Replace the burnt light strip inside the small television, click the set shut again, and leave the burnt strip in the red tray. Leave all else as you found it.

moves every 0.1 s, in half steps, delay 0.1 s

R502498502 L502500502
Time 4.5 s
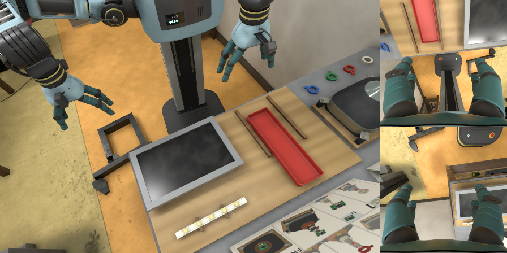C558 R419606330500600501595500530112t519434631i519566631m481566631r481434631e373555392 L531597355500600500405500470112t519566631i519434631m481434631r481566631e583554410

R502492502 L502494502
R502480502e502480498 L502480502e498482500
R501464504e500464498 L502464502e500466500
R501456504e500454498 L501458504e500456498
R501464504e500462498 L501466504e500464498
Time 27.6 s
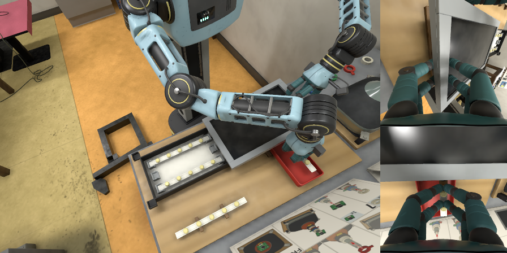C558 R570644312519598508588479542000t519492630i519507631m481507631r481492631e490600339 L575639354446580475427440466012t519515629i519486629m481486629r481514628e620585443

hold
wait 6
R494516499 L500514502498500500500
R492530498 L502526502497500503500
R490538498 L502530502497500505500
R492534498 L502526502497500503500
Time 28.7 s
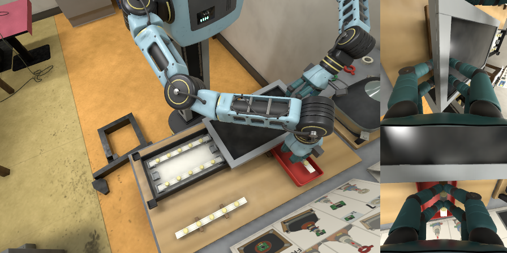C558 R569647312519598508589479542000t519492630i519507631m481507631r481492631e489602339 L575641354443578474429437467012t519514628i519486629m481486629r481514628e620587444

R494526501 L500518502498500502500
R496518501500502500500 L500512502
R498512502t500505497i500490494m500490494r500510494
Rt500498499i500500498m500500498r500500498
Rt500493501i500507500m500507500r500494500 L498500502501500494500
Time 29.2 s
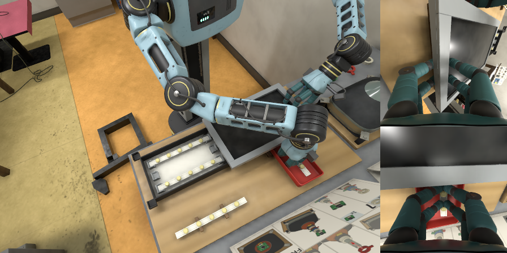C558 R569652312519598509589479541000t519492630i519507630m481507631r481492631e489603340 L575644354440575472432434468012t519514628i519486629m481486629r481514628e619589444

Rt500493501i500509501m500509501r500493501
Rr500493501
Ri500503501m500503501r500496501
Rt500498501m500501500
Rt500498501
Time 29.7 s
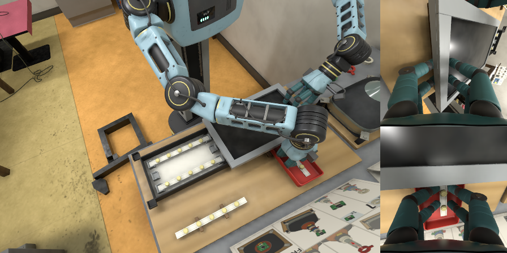C558 R569652312519598508589479541013t519485631i519515631m481515631r481485631e489603340 L575645355440575472432434468012t519514628i519486629m481486629r481513628e619589445

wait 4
Rt500498501 L496500499
hold
Rt500497501
L496500499
hold
hold
hold
R497468497e502480490 L498500500
R492440490500504500500
R467432472502522502500t500500499
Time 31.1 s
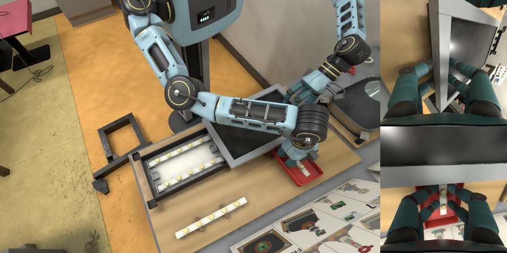C558 R568648311519598508589480540016t519483632i519515631m481515631r481485631e488601339 L575645354440575472432434468012t519514628i519486629m481485629r481513628e619589444

R438446457503542505500t500502499
R409468442503560505500
R394486435503570507500
R386496431503576507500
R385500431504578509500
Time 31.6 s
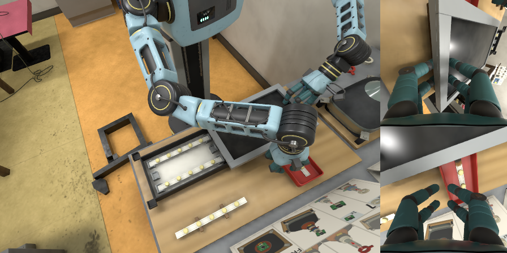C558 R552641299517598502598483501014t519485631i519515631m481515631r481485631e475602334 L575645354440575472432434468012t519514628i519486629m481485629r481513628e619589444

R383500430504578509500
R383500430504576509500
R383502430502576509500
R385502431502576509500
R385502431502578509500
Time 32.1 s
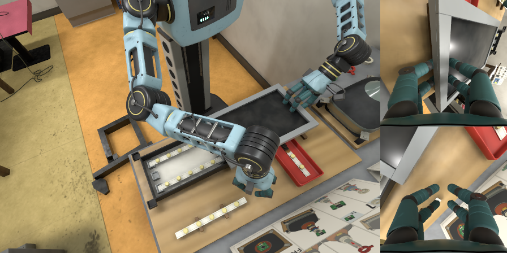C558 R527642284511599497585489448014t519485631i519515631m481515631r481485631e462603332 L575645354440575472432434468012t519514628i519486629m481485629r481513628e619589444

R386500431502576509500
R393500437502572509500
R404500443503564507500
R427500459501550506500
R451500472501534504500
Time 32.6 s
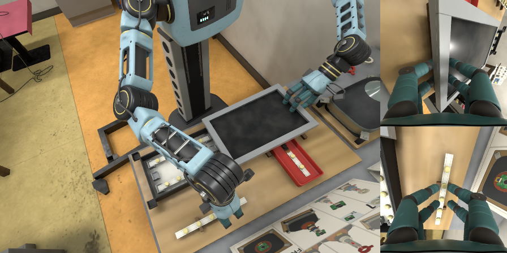C558 R506642271504600496550494414014t519485631i519515631m481515631r481485631e455601331 L575645354440575472432434468012t519514628i519486629m481485629r481513627e619589444

R473498486
R485498493500508502500
R492498498
hold
hold
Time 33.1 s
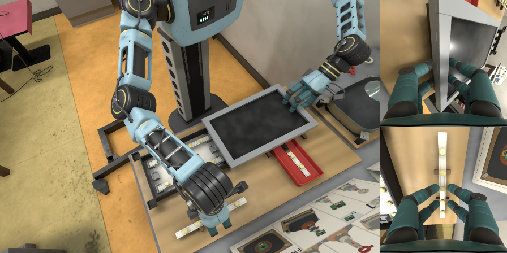C558 R503642269502600495543495410014t519485631i519515631m481515631r481485631e454600331 L575645354440575472432434468012t519514628i519486629m481485629r481513628e619589444

hold
R500498502500502500500
hold
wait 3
R496518501e496500501
R493536503
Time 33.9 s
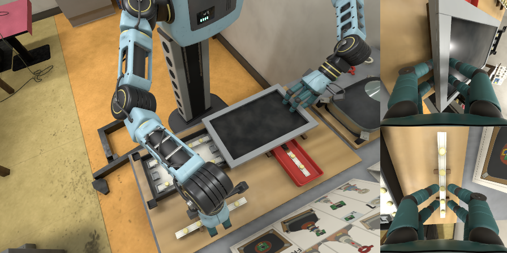C558 R503642269502600496542495409014t519485631i519515631m481515631r481485631e454600331 L575645354440575472432434468012t519514628i519486629m481485629r481513628e619589444

R491542502
R495534503
R498526502
R500520502
R500514502
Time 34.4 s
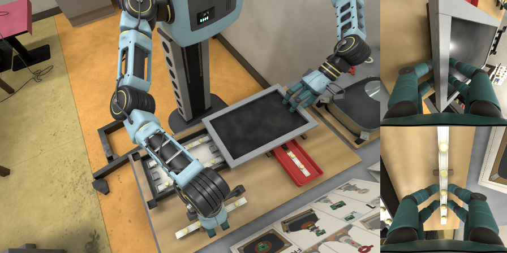C558 R502649269502600496542495409014t519485631i519515631m481515631r481485631e454602332 L575645354440575472432434468012t519514628i519486629m481485629r481513628e619590444

hold
hold
Rt500504500i500494500m500495500r500506500
hold
Rt500505500i500494500m500495500r500506500
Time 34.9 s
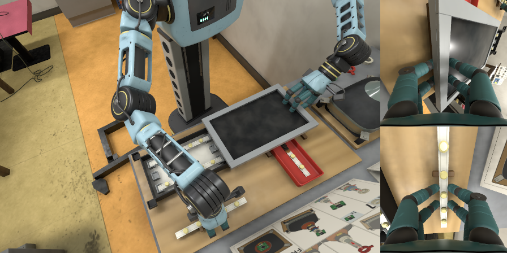C558 R502651269502600496542495409009t519487631i519513631m481513631r481487632e454602332 L575645354440575472432434468012t519514628i519486629m481485629r481513628e619590444

Rt500501500i500498499m500499500r500502499
Rt500503498i500492496m500494497r500508496
Rt500504498i500491496m500493497r500509496
Rt500505498i500491496m500491496r500509496
Rt500505499i500491497m500492497r500508497
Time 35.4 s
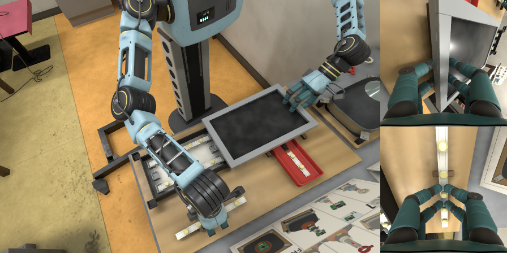C558 R502651269502600495542495409000t519491629i519508630m481508630r481493630e454602332 L575645354440575472432434468012t519514628i519486629m481485629r481513628e619590444

Ri500490496m500491496r500509496
Rt500505498i500489495m500490496r500510496
Rt500506497i500488494m500488495r500512495
Rt500507497i500486493m500487494r500513494
Rr500514494
R497492503
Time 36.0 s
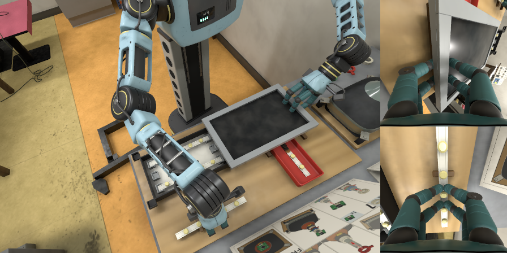C558 R502651269502600496542495409000t519492630i519508630m481508630r481493630e454602332 L575645354440575472432434468012t519514628i519486629m481485629r481513628e619590444

R495476505
R489454512 Lt500494498
R480436526
R467438548
R454456576
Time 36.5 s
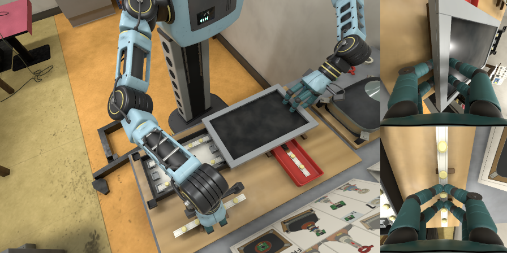C558 R500643271502600495542495410000t519492630i519507630m481508630r481493630e448601332 L575645354440575472432434468012t519514628i519486629m481485629r481513627e619590444

R445476598
R440488611
R438494617504500501500
R436498619
R442504612e399460547
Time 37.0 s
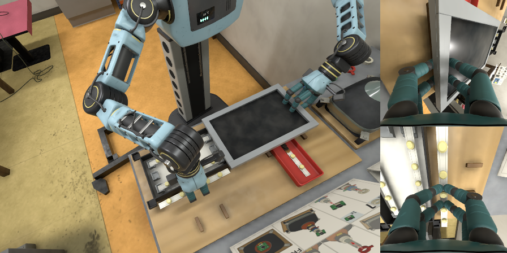C558 R489639291502600494542494409000t519492630i519507630m481508630r481493631e425601340 L575645354440575472432434468012t519514628i519486629m481485629r481513627e619590444

R452512602e413448542
R465518582
R478518559
R488514534
R494508519
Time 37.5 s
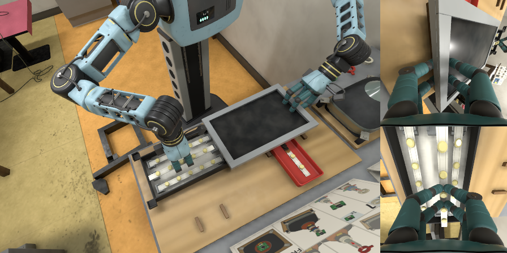C558 R481642309502600495542495409000t519492630i519507630m481508630r481493631e412592347 L575645354440575472432434468012t519514628i519486629m481485629r481513627e619589444

R496504509
R497502505502500500500
hold
hold
hold
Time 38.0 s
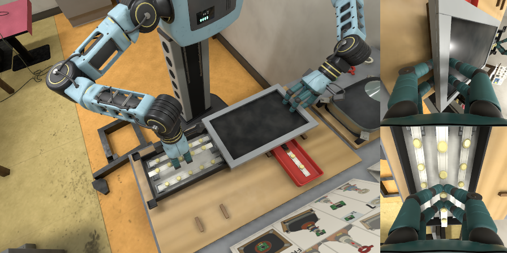C558 R480643310502600496542496409000t519492630i519507630m481508630r481493631e411592347 L575645354440575472432434468012t519514628i519486629m481485629r481513627e619589444

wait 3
R506514508500502500500
R512528511
R512534511500502500500
R508528508
R503520505
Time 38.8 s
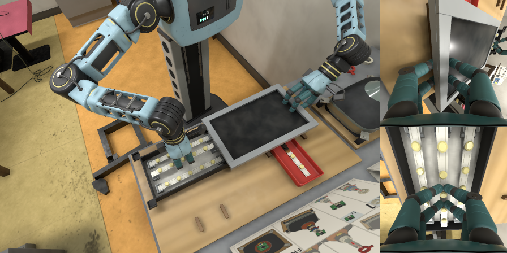C558 R482647311501600497541496409000t519492630i519507630m481508630r481493631e413595347 L575645354440575472432434468012t519514628i519486629m481485629r481513627e619589444

R502516502
R500510502
R500506502
hold
hold
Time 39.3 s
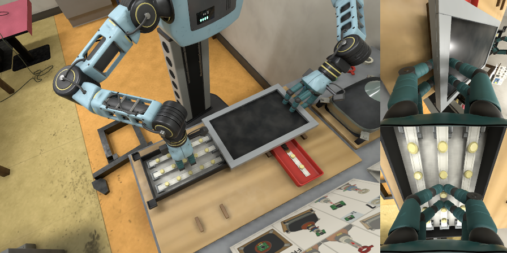C558 R482650311502600497541496409000t519492630i519507630m481508630r481493631e413596348 L575645354440575472432434468012t519514628i519486629m481485629r481513627e619589444

hold
Rt500506497i500487494m500488494r500512494
R497500503t500501499i500495497m500496497r500505497
Rt500495501i500504500m500504500r500496500
Rt500493502i500507501m500507501r500492501
Ri500508501m500508501r500491501
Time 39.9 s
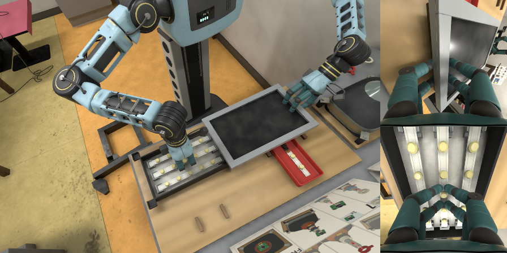C558 R482650312501600497541496409006t519488631i519510630m481511630r481490630e413596348 L575645354440575472432434468012t519514628i519486629m481485629r481513627e619589444

Ri500505501m500505501r500495501
Rt500499500
hold
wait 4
R500470502
R502444502498496498500t500494500i500506500m500505500r500495500
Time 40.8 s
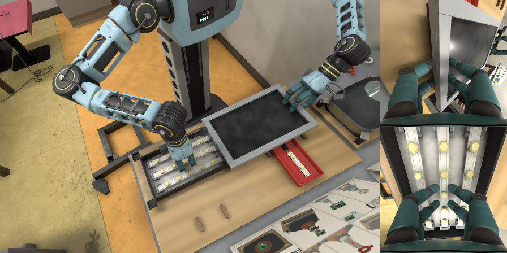C558 R482649312502600497541496409013t519485631i519515631m481515631r481485631e413595348 L575645354440575472432434468012t519514628i519486629m481485629r481513627e619589444

R510436509494478488500t500483500i500517500m500517500r500483500
R518450512492456480500
R525470516490438473500
R529484517489430469500
R530492519489424467500
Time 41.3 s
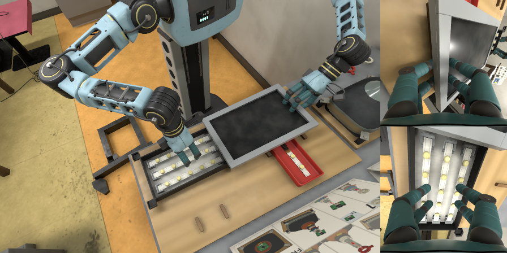C558 R486640313517598494565484425046t519469631i519531631m481532631r481469631e407583349 L574645354440575472432434468012t519514628i519486629m481485629r481513627e619589444

R533494518487424466500
R533494516487424466500
R532496513488426464500
R530496513488426464500
R532496513488426464500
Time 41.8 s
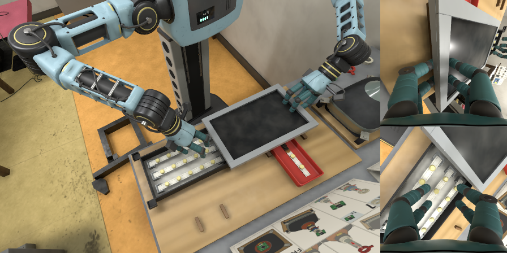C558 R494639317541591502587461471047t519468631i519532631m481532631r481468631e406566350 L575645354440575472432434468012t519514628i519486629m481485629r481513627e619589444

R531498515488426464500
R531498515487426466500
R530498513487430468500
R528498513488436471500
R522498511491452477500
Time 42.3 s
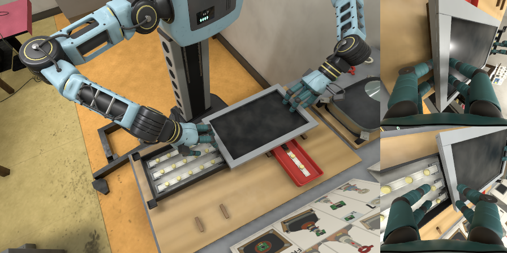C558 R501639320556580520578440519047t519468631i519532631m481532631r481468631e407578349 L575645354440575472432434468012t519514628i519486629m481485629r481513627e619589444

R514498509495466485500
R509498506496482491500
R503498503497490495500
hold
hold
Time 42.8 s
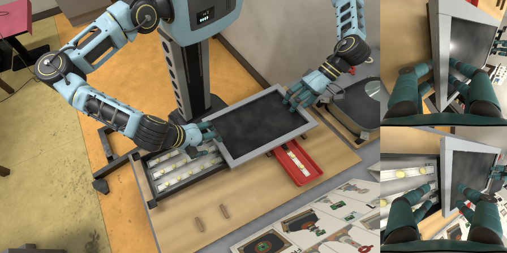C558 R503638321558576527569436532047t519468631i519532631m481532631r481468631e408585349 L575645354440575472432434468012t519514628i519486629m481485629r481513627e619589444

hold
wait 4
R507518506 L490500498
R514534509 L481500494
R518540512 L470500487
R514534509 L465500484
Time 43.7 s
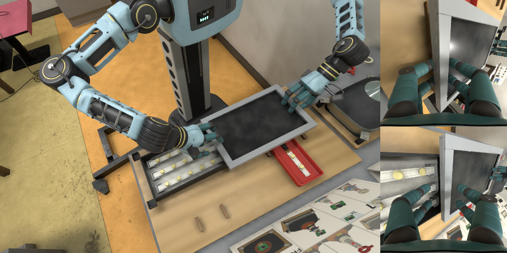C558 R505643322558576527569436532047t519468631i519532631m481532631r481468631e409590349 L572645353440575472432434468012t519514628i519486629m481485629r481513627e619590443

R509522506 L465500484
L462498485
R501504504 L464500486
L466500486
R498500502 L476500490
